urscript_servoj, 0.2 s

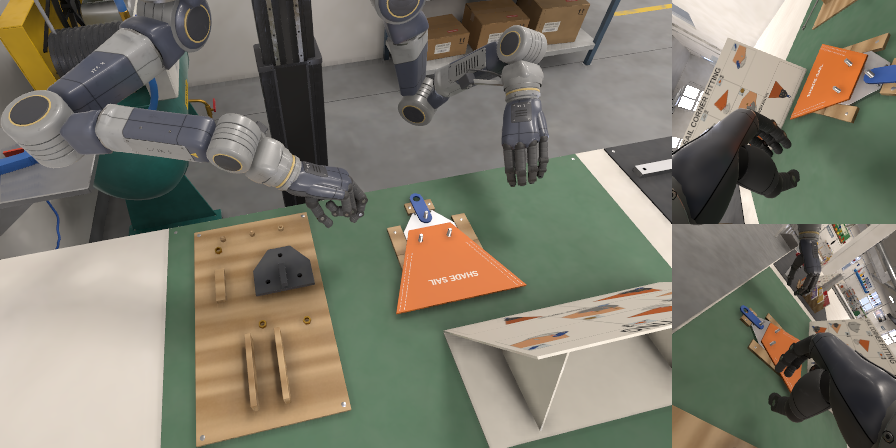R joints 40 81 -94 105 93 -42 -35, 430 14 104, 22 18 -96, -2 98 18, 29, tips 15 25 124, 24 68 126, 6 70 125, -10 40 66, -21 39 60. L joints 89 21 -43 120 54 -92 -56, 400 376 96, 33 18 -93, -83 52 -20, 30, tips 15 -24 125, 21 -69 126, 4 -69 125, -12 -70 122, -27 -72 109. Torso joints 625. Base. Camera 909 -79 699, -61 11 -78, 22 98 -3
servoj([0.7028, 1.4067, -1.6321, 1.8405, 1.6310, -0.7279, -0.6073]) # right
rq_move(179) # right
set_thumb([0.015, 0.025, 0.124]) # right
set_index([0.024, 0.068, 0.126]) # right
set_middle([0.006, 0.070, 0.125]) # right
set_ring([-0.010, 0.040, 0.066]) # right
set_little([-0.021, 0.039, 0.060]) # right
servoj([1.5491, 0.3605, -0.7488, 2.0921, 0.9487, -1.6066, -0.9775]) # left
rq_move(175) # left
set_thumb([0.015, -0.024, 0.125]) # left
set_index([0.021, -0.069, 0.126]) # left
set_middle([0.004, -0.069, 0.125]) # left
set_ring([-0.012, -0.070, 0.122]) # left
set_little([-0.027, -0.072, 0.109]) # left
set_torso([0.625])
set_base([0.000, 0.000, 0.0000])

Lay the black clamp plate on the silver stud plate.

servoj([0.7700, 1.4033, -1.5880, 1.7605, 1.7751, -0.8806, -0.7639]) # right
rq_move(194) # right
set_thumb([0.015, 0.026, 0.124]) # right
set_index([0.024, 0.067, 0.126]) # right
set_middle([0.006, 0.068, 0.125]) # right
set_ring([-0.009, 0.040, 0.066]) # right
set_little([-0.021, 0.040, 0.059]) # right
servoj([1.5486, 0.3606, -0.7489, 2.0918, 0.9479, -1.6058, -0.9781]) # left
rq_move(176) # left
set_middle([0.004, -0.069, 0.126]) # left
